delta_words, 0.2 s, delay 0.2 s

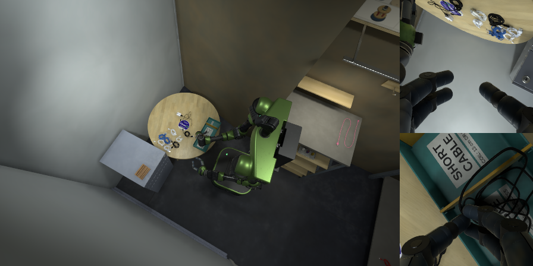R 33 1905 697, 15 95 28, 51 17 -85, 0, tips 0 -4 146, 12 5 148, -12 3 146. L -23 1786 413, -54 18 82, -75 34 -57, 30, tips 0 24 146, 12 -23 146, -12 -23 147. Base. Camera 1984, 1 93 36, 100 -1 0

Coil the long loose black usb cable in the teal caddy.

R up 32 tipaway 0t500512494i500488494m500492496 L right 0 close 1t500500500i500499500m500500500 B500500500
